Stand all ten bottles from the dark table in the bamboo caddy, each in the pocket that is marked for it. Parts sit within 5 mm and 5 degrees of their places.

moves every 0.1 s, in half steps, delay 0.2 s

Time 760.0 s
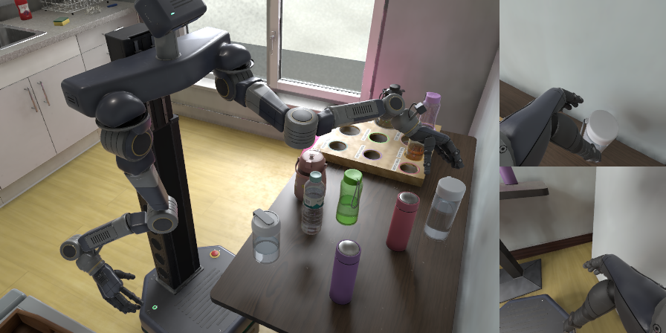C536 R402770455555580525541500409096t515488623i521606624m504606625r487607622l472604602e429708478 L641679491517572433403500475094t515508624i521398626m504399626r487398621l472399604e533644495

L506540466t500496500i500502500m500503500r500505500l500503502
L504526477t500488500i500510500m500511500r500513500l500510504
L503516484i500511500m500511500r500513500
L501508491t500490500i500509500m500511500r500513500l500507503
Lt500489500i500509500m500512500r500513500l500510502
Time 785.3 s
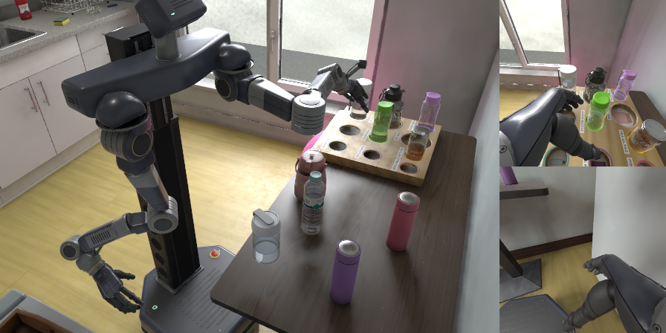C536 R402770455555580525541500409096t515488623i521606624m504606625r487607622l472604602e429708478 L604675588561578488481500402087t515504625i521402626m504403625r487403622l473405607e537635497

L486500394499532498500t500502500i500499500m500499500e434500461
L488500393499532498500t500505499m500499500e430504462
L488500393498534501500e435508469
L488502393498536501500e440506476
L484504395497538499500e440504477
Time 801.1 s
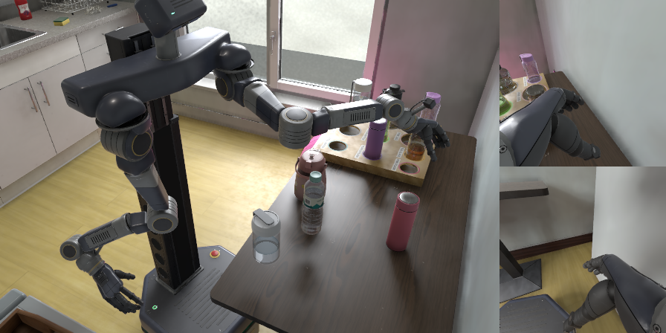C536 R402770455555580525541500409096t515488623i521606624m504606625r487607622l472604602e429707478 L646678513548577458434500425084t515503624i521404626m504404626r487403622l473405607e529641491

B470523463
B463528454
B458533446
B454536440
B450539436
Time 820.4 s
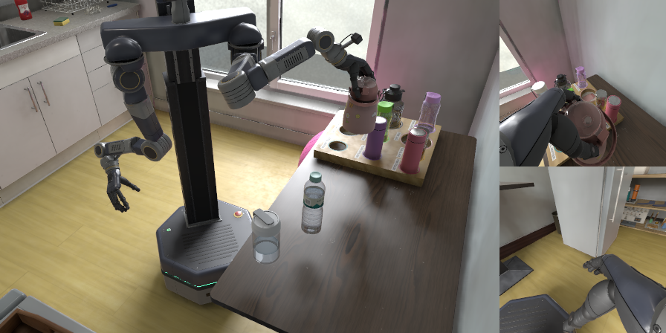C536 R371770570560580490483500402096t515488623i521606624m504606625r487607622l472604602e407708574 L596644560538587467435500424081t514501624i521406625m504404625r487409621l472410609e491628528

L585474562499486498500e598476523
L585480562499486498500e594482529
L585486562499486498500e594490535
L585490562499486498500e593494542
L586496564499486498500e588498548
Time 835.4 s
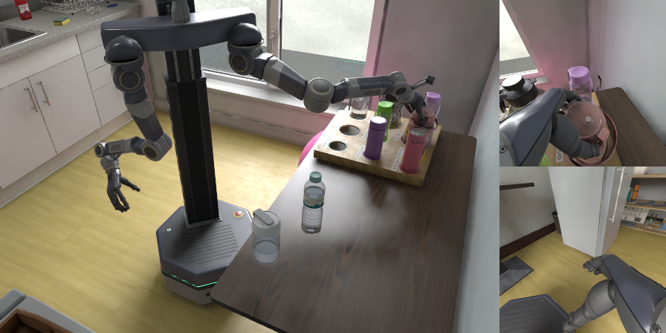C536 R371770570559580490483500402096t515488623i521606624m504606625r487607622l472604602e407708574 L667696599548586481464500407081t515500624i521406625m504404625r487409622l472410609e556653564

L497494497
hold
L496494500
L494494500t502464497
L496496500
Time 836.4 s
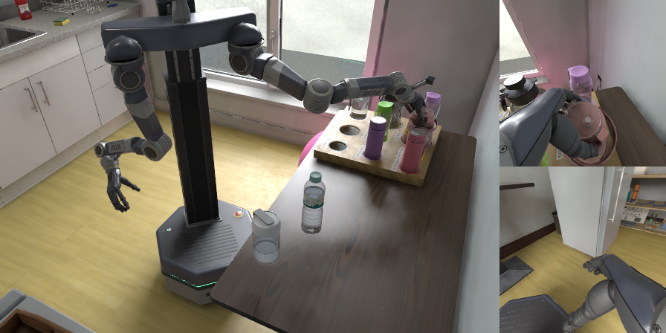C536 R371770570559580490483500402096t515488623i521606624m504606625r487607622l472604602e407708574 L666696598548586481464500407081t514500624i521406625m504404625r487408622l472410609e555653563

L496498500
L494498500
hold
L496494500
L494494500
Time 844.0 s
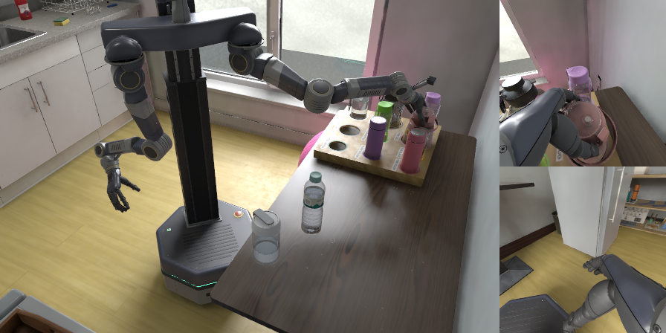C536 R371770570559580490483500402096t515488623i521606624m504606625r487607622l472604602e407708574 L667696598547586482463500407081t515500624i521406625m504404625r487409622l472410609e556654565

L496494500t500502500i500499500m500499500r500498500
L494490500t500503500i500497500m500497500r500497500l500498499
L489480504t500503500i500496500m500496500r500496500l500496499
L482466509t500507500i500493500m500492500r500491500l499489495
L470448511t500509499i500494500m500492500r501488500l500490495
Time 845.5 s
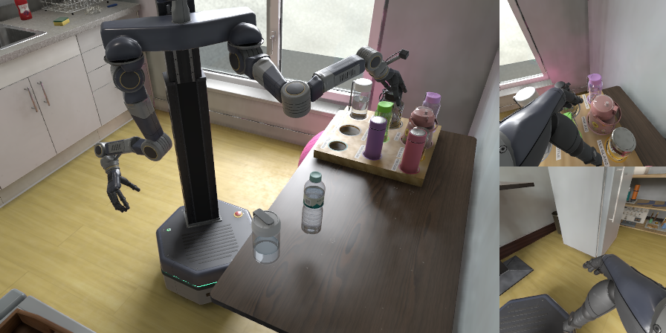C536 R371770570559580490483500402096t515488623i521606624m504606625r487607622l472604602e407707574 L634668588546586478456500410096t515512623i521398626m503393625r488393622l473399604e532644539

L418492428497522499500
L418494428498522501500
L420496427500522500500
L420498427498524501500e405504493
L420500429498526501500e406502499
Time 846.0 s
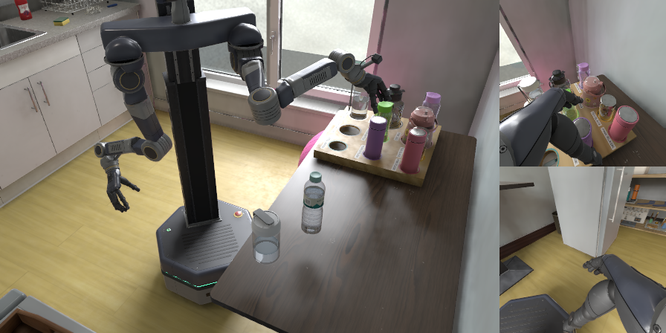C536 R371770570559580490483500402096t515488623i521606624m504606625r487607622l472604602e407708574 L611665568542585468440499420096t515512623i521398626m503393625r488393622l473399604e507645530

L420500429497526499500e402508507
L420500429497526499500e405510514
L420500429498526501500e409508519
L420502429498526501500e414512526
L420502429497526499500e416514533
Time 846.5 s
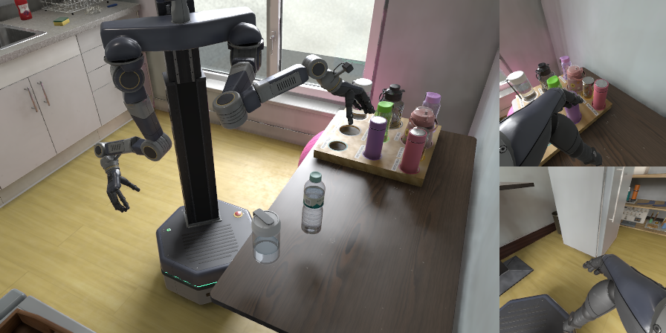C536 R371770570559580490483500402096t515488623i521606624m504606625r487607622l472604602e407707574 L589665547534584458423499436096t515512623i521398626m503393625r488393622l473399604e480647531

L420502429497528499500e420514538
L419504432498528501500e424516541
L417504433498528501500e429514545
L416504435497526499500e433514550
L415504438496526500500e439514553
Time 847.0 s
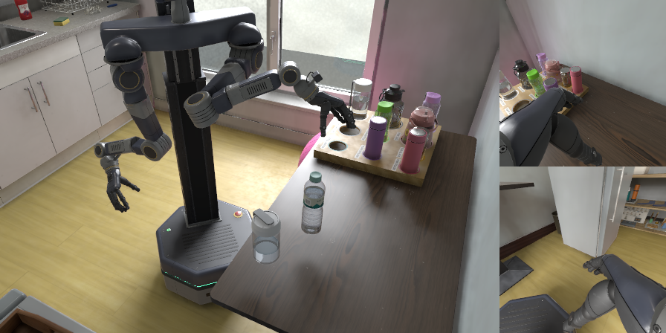C536 R371770570559580490483500402096t515488623i521606624m504606625r487607622l472604602e407707574 L566666527523583449409499458096t515512623i521398626m503393625r488393622l473399604e457651540

L412506441498526501500e446516554
L412508441498526501500e450514555
L412510441497526499500e457518557
L412512441497526499500e465518554
L417518437498526501500e474514544
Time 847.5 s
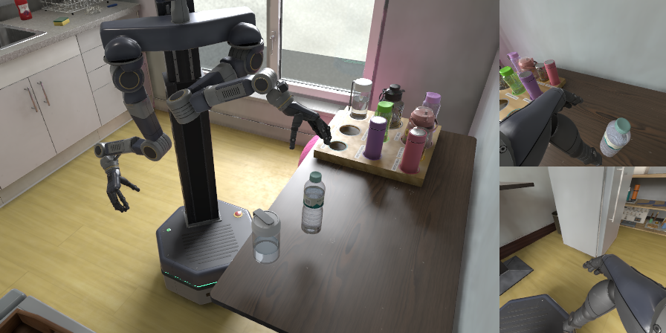C536 R371770570559580490483500402096t515488623i521606624m504606625r487607622l472604602e407707574 L542668510510582444402499481096t515512623i521398626m503393625r488393622l473398604e441656555

L424524432498524501500e483514534
L433530424498524501500e494518519
L444536418497522499500e505518507
L458542415497518499500e512516493
L467544418498516501500e518516485
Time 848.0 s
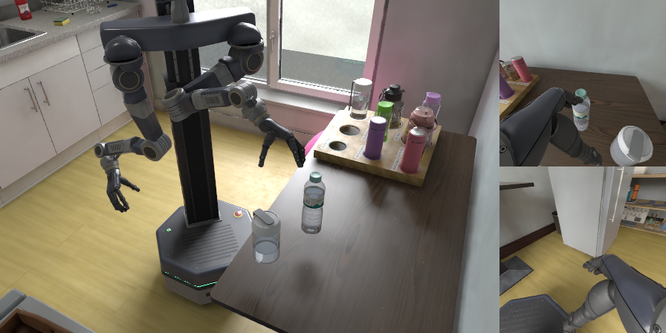C536 R371770570560580490483500402096t515488623i521606624m504606625r487607622l472604602e407707574 L517675489496581442400500507096t515512623i521398625m503393625r488393622l473398604e435661566

L480538435498510501500e517512483
L490526455
L497512480500502500500
hold
hold
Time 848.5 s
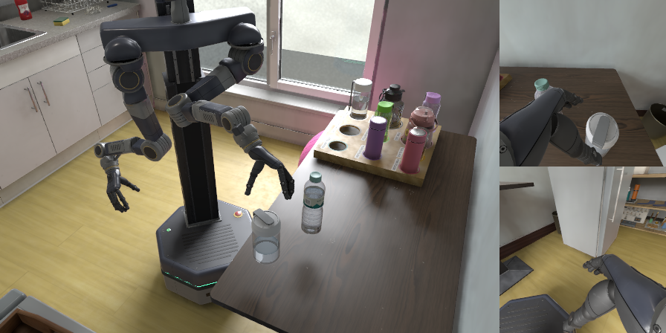C536 R371770570560580490483500402096t515488623i521606624m504606625r487607622l472604602e407708574 L510684471490581441401500516096t515512623i521398625m503393625r488393622l473398604e439664563

hold
L501500502
hold
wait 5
L499514492
L499532479
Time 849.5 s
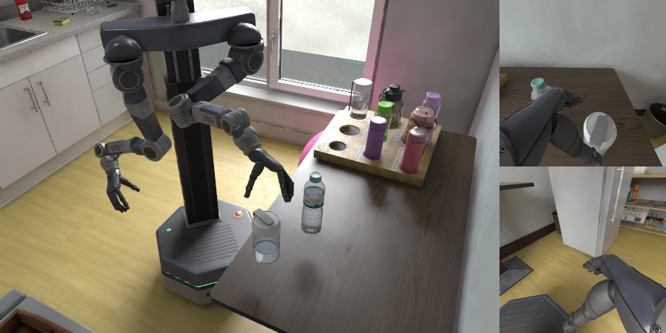C536 R371770570560580490483500402096t515488623i521606624m504606625r487607622l472604602e407707574 L510685470490581442401500517096t515512623i521398625m503393625r488393622l473398603e439664563

L496550467
L494556462
L494552468
L495540474t500490502i500502500m501505501r500504500l500504502
L497528482t500482502i500510500m501513501r500512500l500510505e510502492
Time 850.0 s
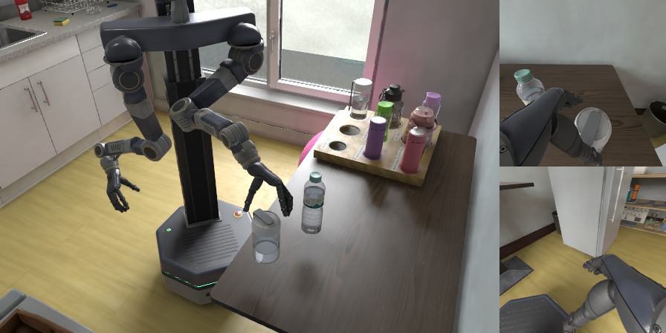C536 R371770570560580490483500402096t515488623i521606624m504606625r487607622l472604602e407707574 L509694463490581442401500517096t515512623i521398625m503393625r488393622l473397603e443668561

L498516488r500512500l500510505
L499508496t500488500i500495499m500511500r500511500l500511503
Lt500500499i500494500m500499500r500504500
Lt500493501i500504501m500501500l500497499
Lt500483501i500513502m500504500
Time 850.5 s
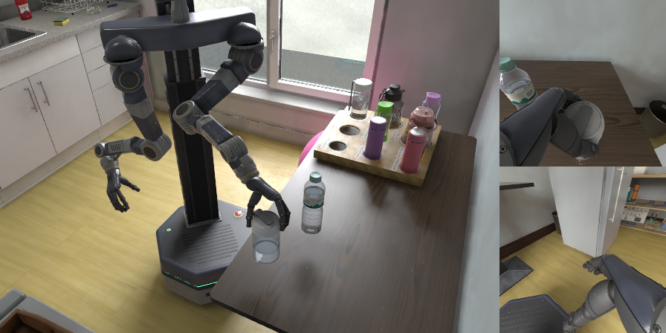C536 R371770570560580490483500402096t515488623i521606624m504606625r487607622l472604602e407707574 L508701459490581442401500517080t515498624i521403626m504404626r488406622l473409609e445669560

L503500501t500476500i500513501m500507500
Li500508501m500507500r500503500
Lm500508500r500504500
hold
Li499509501
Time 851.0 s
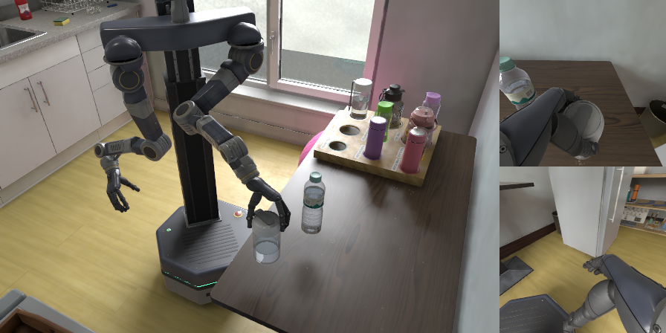C536 R371770570560580490483500402096t515488623i521606624m504606625r487607622l472604602e407707574 L508702458490581442401500517078t516496625i521404626m504403625r488407622l473406608e445669559

Lr500505500
L501496502
L501482502
L500464506
L502450527
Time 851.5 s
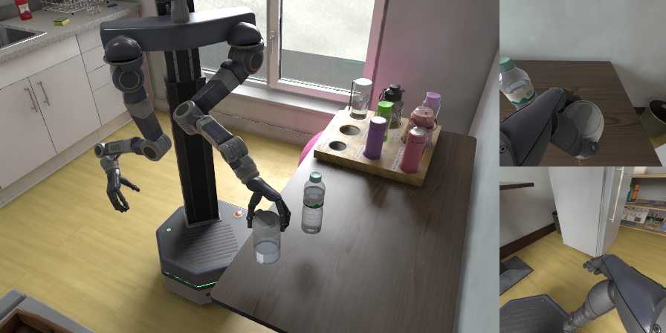C536 R371770570560580490483500402096t515488623i521606624m504606625r487607622l472604602e407707574 L508702458490581442401500517078t516496625i521404626m504403625r488408621l473406608e445669559

L502448552500498500500
L508460580500492500500t499479499i501508501m501509500r500503500e467496538
L514474600500484500500e466504551
L521484607500476500500e470510556
L530486608500472500500e476510551
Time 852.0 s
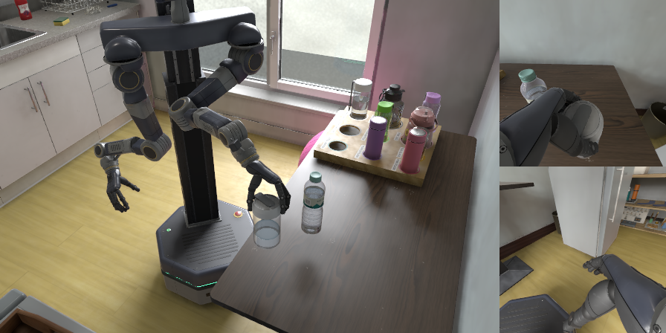C536 R371770570560580490483500402096t515488623i521606624m504606625r487607622l472604602e407707574 L509691468492581442401500514078t515496625i520404626m504403625r488408621l473406608e440667564

L541488604500468500500e484510542
L548490600500464500500e490506529
L554492593500462500500e494504517
L561492588502462499500e500502504
L567492582502462499500e505502492
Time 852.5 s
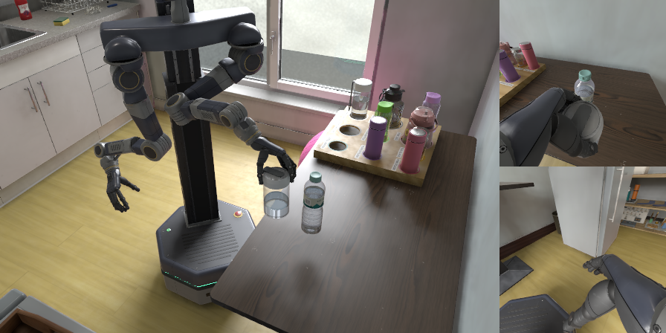C536 R371770570560580490483500402096t515488623i521606624m504606625r487607622l472604602e407708574 L518688496507580441401500487077t514496625i521404626m504403625r488408621l473406608e434670577

L570496579500462500500e509502479
L571496576500462500500e513500472
L570496574500462500500e518498463
L571494572500462500500e524498455
L570494572500462500500e529500451
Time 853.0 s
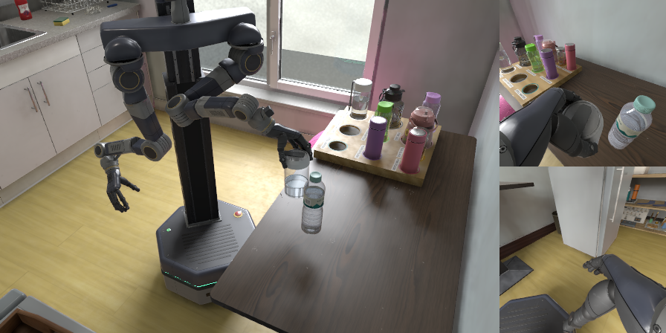C536 R371770570560580490483500402096t515488623i521606624m504606625r487607622l472604602e407707574 L537687518527581448412500453077t514496625i521404626m504403625r488408621l473406608e436670574

L568494575502462499500t502479499i499507501e534498449
L569494577500462500500e540498447
L569492581500462500500e545496443
L566492584499462498500e552496444
L563490588499464498500e557496447
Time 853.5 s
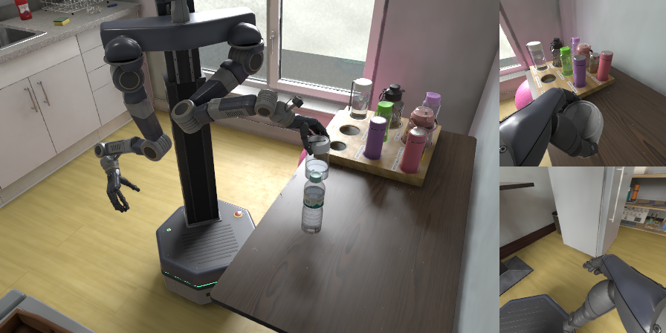C536 R371770570560580490483500402096t515488623i521606624m504606625r487607622l472604602e407707574 L557686538544581461434500425077t515496625i520404626m504403625r488408621l473406608e445670560

L559490589500464500500e565494446
L555490590500466500500e570494448
L554492593502468499500e576494452
L551490596502470499500e583492459
L549490597500472500500e591492464
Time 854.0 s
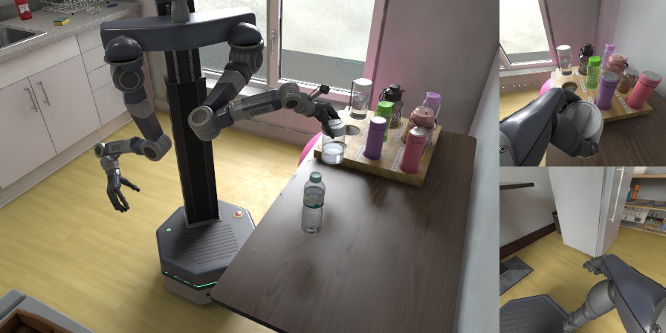C536 R371770570559580490483500402096t515488623i521606624m504606625r487607622l472604602e407708574 L576684565555581479466499406077t515496625i520404626m504403625r488408621l473406608e466668542

L546490596499472498500e591492470
L544492597499474498500e599490478
L545492598500476500500e605490484
L544494601502478499500e606490493
L543496599502482499500t500480499i501507501r500503501
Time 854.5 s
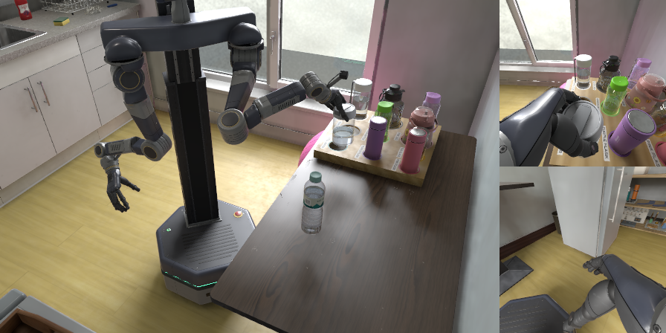C536 R371770570559580490483500402096t515488623i521606624m504606625r487607622l472604602e407707574 L588682589559581493489499401077t515496625i520404626m504403625r488408621l473406608e486665535

L543498597499484498500
L538506590499490498500
L530514576
L518522549
L507526523e512510510
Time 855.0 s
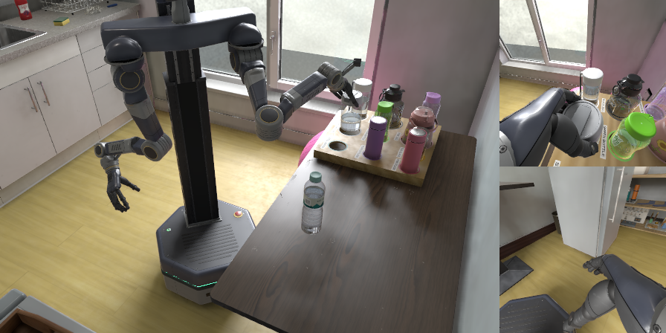C536 R371770570559580490483500402096t515488623i521606624m504606625r487607622l472604602e407708574 L601683615559581502504500400078t515496625i521404626m504403626r488408622l473406608e515663537

L499518509e499506503
hold
hold
hold
hold
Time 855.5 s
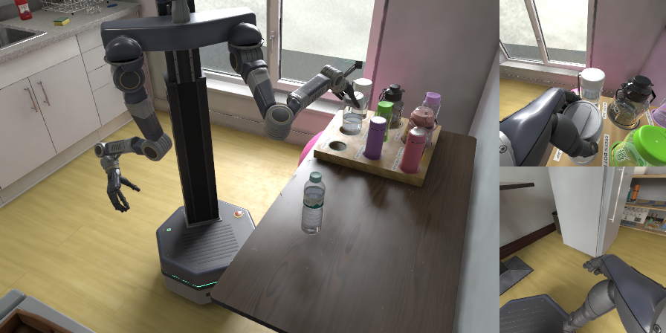C536 R371770570559580490483500402096t515488623i521606624m504606625r487607622l472604602e407707574 L604688623559581503505500400078t515496625i521404626m504403626r488408622l473406608e521665540

hold
hold
L496494500
hold
L496496501
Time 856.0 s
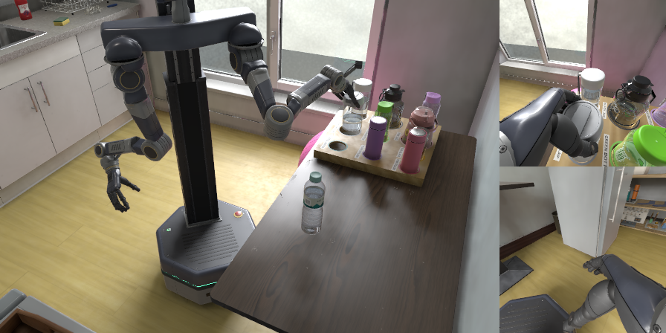C536 R371770570559580490483500402096t515488623i521606624m504606625r487607622l472604602e407707574 L604688622559581503505500400078t515496625i521404626m504403626r488408622l473406608e520665540

hold
hold
L499500503
L497504503501500502500
L497506503500500504500
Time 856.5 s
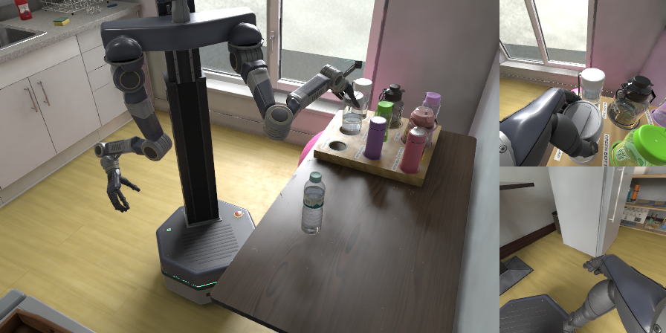C536 R371770570559580490483500402096t515488623i521606624m504606625r487607622l472604602e407707574 L603688622559581503505500400078t515496625i521404626m504403626r488408622l473406608e520665540

L499506503500500504500
L501506502500500504500
L499506503
L499506503499500503500
L499508503
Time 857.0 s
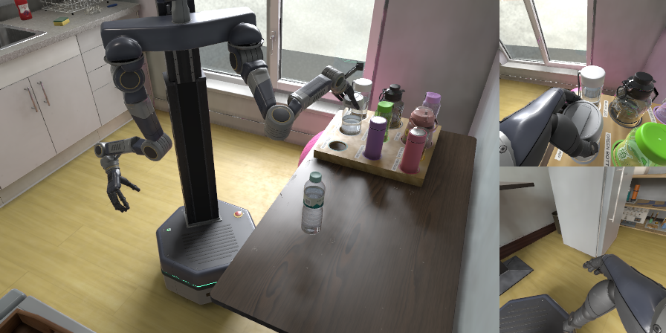C536 R371770570559580490483500402096t515488623i521606624m504606625r487607622l472604602e407707574 L604690622557582503504500400077t515496625i521404626m504403626r488408622l473406608e521665540

L496508501
L496508501
L498506501
L498508501
L499512503
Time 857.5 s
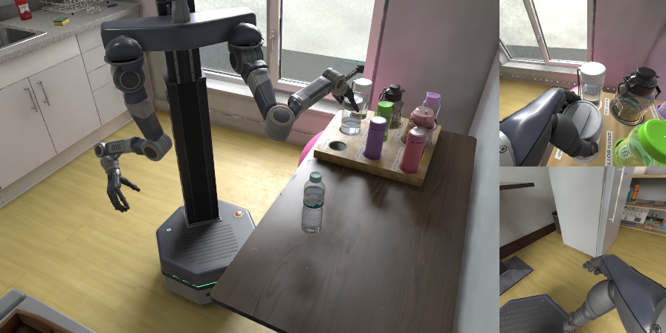C536 R371770570559580490483500402096t515488623i521606624m504606625r487607622l472604602e407707574 L604693623556583502504500400078t515496625i521404626m504403626r488408622l473406608e521666541

L500514504
L501518504
L501498504
Lt499478500i498506501m500505500r500504500
hold
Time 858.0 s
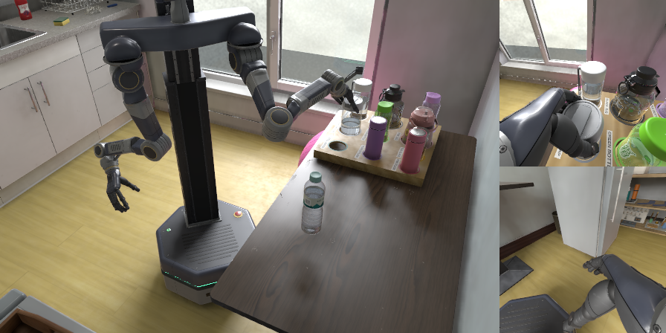C536 R371770570560580490483500402096t515488623i521606624m504606625r487607622l472604602e407707574 L603694622556583502504500400077t516497624i522405626m504405626r488408622l473406608e520667541

hold
hold
hold
L499500503
L500504504t498479499m502507500
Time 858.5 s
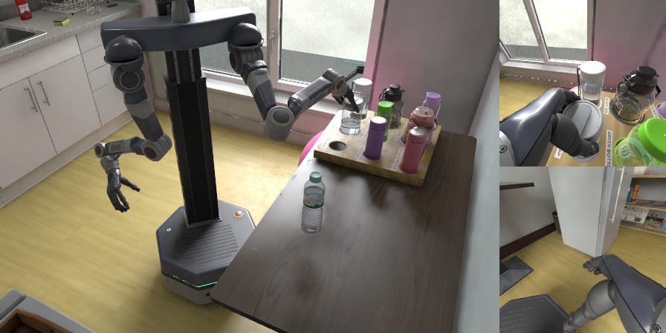C536 R371770570559580490483500402096t515488623i521606624m504606625r487607622l472604602e407708574 L604694622556583502504499400077t516496625i521404626m503405626r487408622l473406608e521667541

L498508505
L497510503
L497508503
L499508503501500497500
L499508503
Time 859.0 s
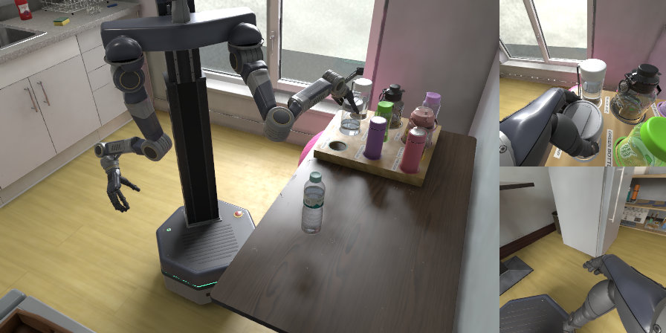C536 R371770570559580490483500402096t515488623i521606624m504606625r487607622l472604602e407707574 L604696623555583501504499400077t516496625i521404626m504405626r487408622l473406608e521668541

L497508503t497479499i500506501
L499508503
L499508503
L499508503
L499508503
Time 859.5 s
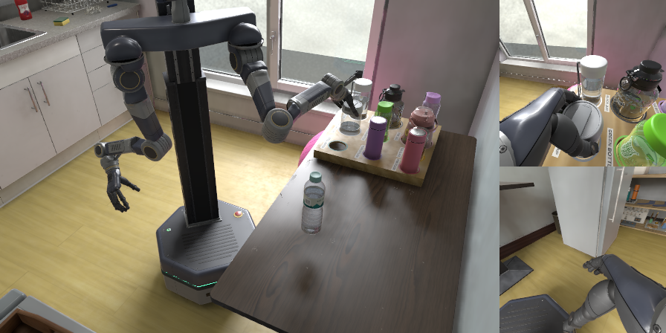C536 R371770570559580490483500402096t515488623i521606624m504606625r487607622l472604602e407707574 L604699623556583501504499400077t515496625i521404626m504405626r487407622l473406608e520669542

L500508504
hold
hold
L496500501t497482500i499505501m501505500
Lt499492500i500502500m500502500r500502500
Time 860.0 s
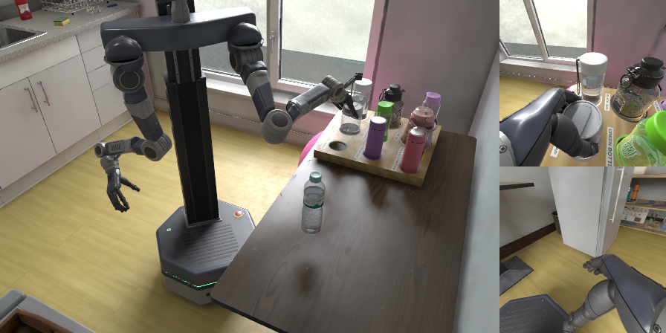C536 R371770570559580490483500402096t515488623i521606624m504606625r487607622l472604602e407707574 L604700623557582501504499400077t515497625i521404626m504405626r487408622l473406608e519670542

L496498501t500501500i500499500m500499500r500499500
L494494502t500502500i500498500m500498500r500498500l500498499
L488486502t500503500i500497500m500497500r500496500l500497499
L481474501t500503500i500496500m500496500r500495500l500496498
L470458499t500512499i500494499m500492500r500488500l500492496
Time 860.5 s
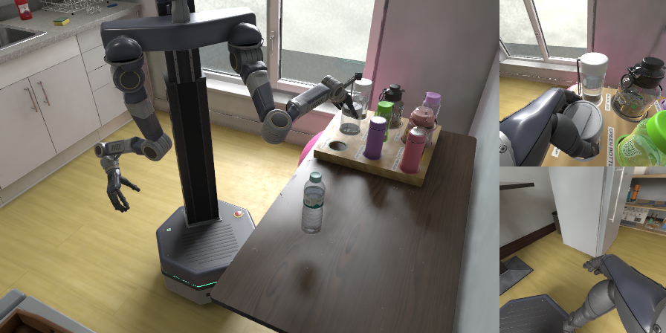C536 R371770570559580490483500402096t515488623i521606624m504606625r487607622l472604602e407707574 L603700623556583502505499400081t516499624i521403626m504403626r487407622l473406607e519670542

L461444493t500514498i500495499l499491496e483472478
L459430475t500509498i500496499m500495499
L460424455t500502499
L470432432500506500500
L481446415500514500500t500491502i500504501m500504500r500504500l500504502
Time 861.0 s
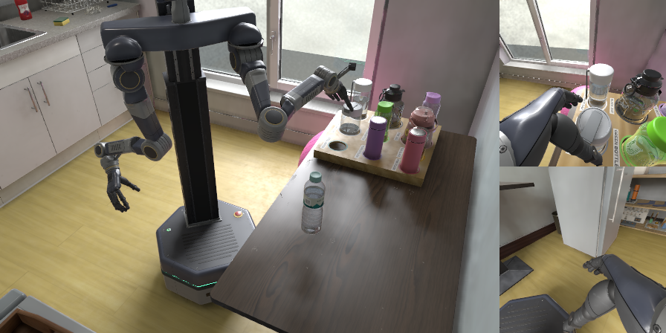C536 R371770570559580490483500402096t515488623i521606624m504606625r487607622l472604602e407707574 L595688620556583502504499400096t515513623i521396625m504395626r487394622l472397603e514665538

L487462407500518500500i500505501m500505500r500505500e427484482
L487474402499520498500i500504500m500505500r500505500l500504502e424490490
L485482401499524498500i500499499m500505500r500505500e423498499
L480486401499526498500m500504500e423500505
L474490403499528498500i500496498
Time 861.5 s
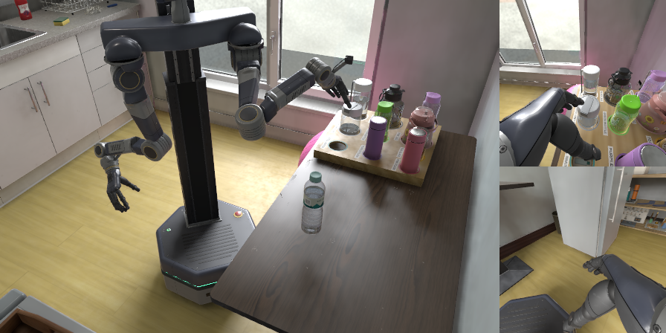C536 R371770570559580490483500402096t515488623i521606624m504606625r487607622l472604602e407708574 L589674597557582495492500400089t516505624i521404627m504399625r487398622l473403606e496660533

L468492403500530500500t500498500i500493498m500501500
L463494405498532501500t500490501i500497499m500502500
L461494408497534499500t499500500i500497498m500501500
L458496409499534498500e428504529
L454496410500534500500i500496498e430502530
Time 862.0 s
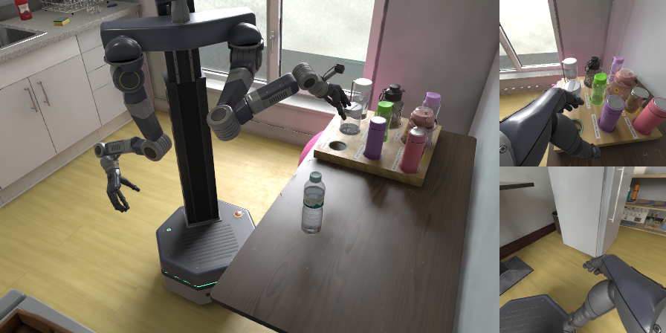C536 R371770570559580490483500402096t515488623i521606624m504606625r487607622l472604602e407707574 L582672569554582480466500406084t516501625i521403627m504403625r487402622l473404607e475662536

L450496412500534500500e438502534
L449496414500534500500e440504535
L447498415500534500500i500494498e449504536
L447498415500534500500t500493501i500495499m500502500e457504533
L446498413500532500500t501484501i500499500m500504500e462502531
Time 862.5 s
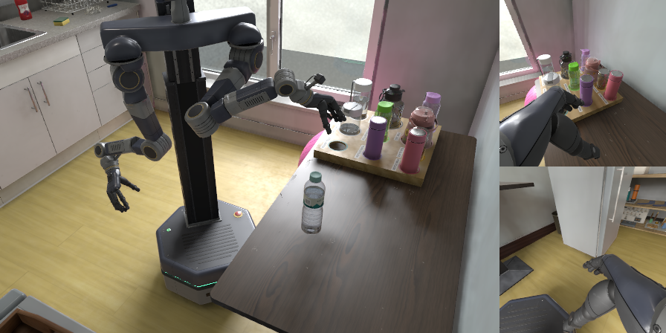C536 R371770570559580490483500402096t515488623i521606624m504606625r487607622l472604602e407707574 L568671544546581464438500422084t515503625i521405627m504403625r487402622l473404606e457663545

L446498413500530500500t501477501i500505501m500506500e469500526
L446498413498528501500t500506499i500498499m500498500e474500522
L447498415498526501500i500497498e479498518
L450498416500522500500i500497498e483494513
L452498422500518500500t500507499
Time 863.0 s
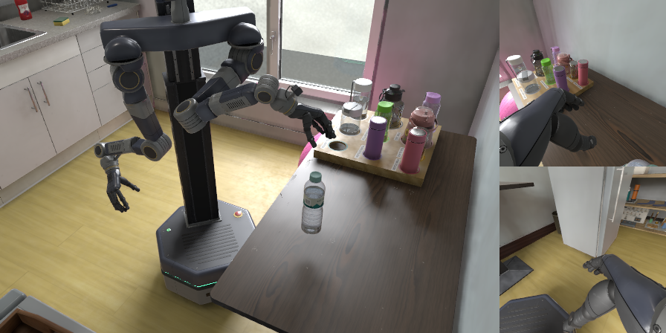C536 R371770570559580490483500402096t515488623i521606624m504606625r487607622l472604602e407707574 L552670519534581452418501443065t516487626i521406627m504408625r487402622l473404606e447664554

L460498438498512501500
L474498459498506501500
L489498481
L499498496
hold
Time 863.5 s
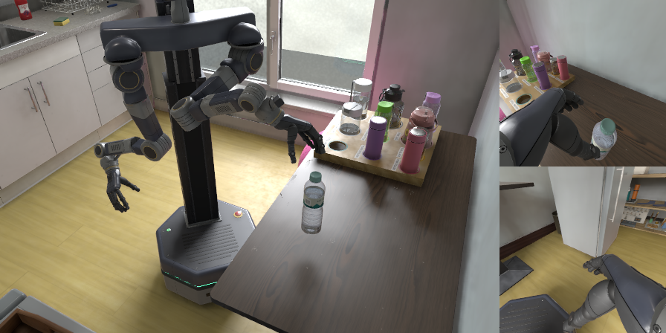C536 R371770570560580490483500402096t515488623i521606624m504606625r487607622l472604602e407707574 L540670500527581448411501455085t515503625i521403626m504403625r487402622l473404606e444663556

hold
hold
hold
L503500503
hold
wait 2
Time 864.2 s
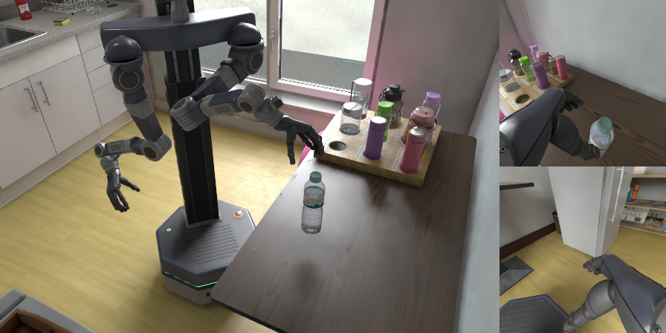C536 R371770570560580490483500402096t515488623i521606624m504606625r487607622l472604602e407707574 L540670499527581448411501455085t515503625i521403626m504403625r487402622l473404606e445663556

L504516499
L505536492
L509558484500502500500e509526507
L513572478e514530508
L516570473e518528504
L517560472498500501500e520522497
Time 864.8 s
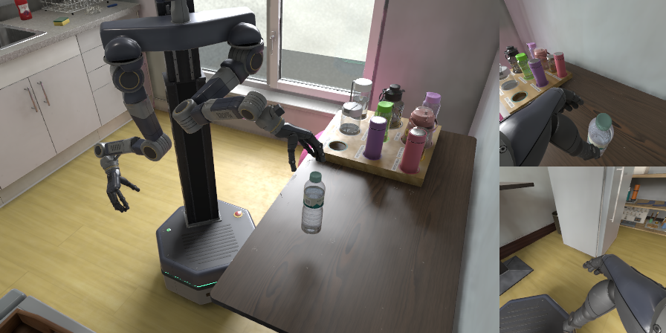C536 R371770570560580490483500402096t515488623i521606624m504606625r487607622l472604602e407708574 L541677497526581448410501456085t515503625i521403626m504403625r487402622l473404606e446667556

L514546475
L512536481t500497500i500504500m500505500r500504500l500504502
L510524486t500489500i500511500m500512500r500512500l500512503
L505516492t500489500i500511500m500512500r500512500l500511502
L503508497t500490500i500511500m500512500r500512500l500512501
